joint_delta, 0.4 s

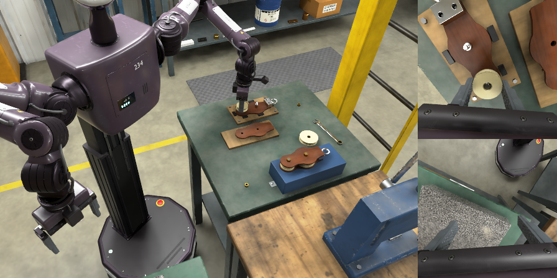R joints 14 132 -6 127 -71 38 126, 331 -389 322, 0 0 -100, 0 100 0, 110. L joints 79 113 -108 117 -63 -8 -61, 229 492 52, 0 0 -100, 46 -89 0, 50. Torso joints 853. Base. Camera 834 -521 1058, -43 55 -72, 79 61 0

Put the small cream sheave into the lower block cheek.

L490484476485535494496490 B500500500
